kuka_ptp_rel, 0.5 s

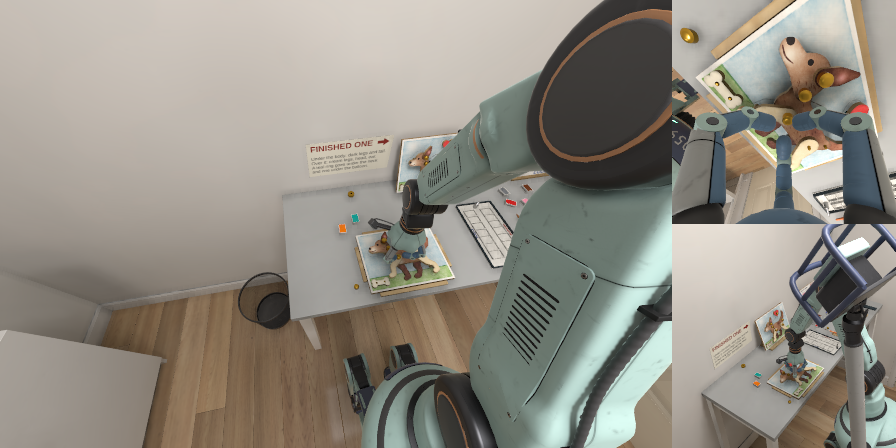R joints 8 11 132 3 26 51, 322 -50 63, 0 0 -100, 48 -88 0, 21, tips 0 -19 133, 16 9 133, -16 9 133. Torso joints 228. Base. Camera 46 195 665, 57 -12 -81, -21 -98 0

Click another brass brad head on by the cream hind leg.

PTP_REL {A1 -14.31, A2 -4.17, A3 5.56, A4 -5.54, A5 -1.35, A6 31.99}
GRIP(21.2)
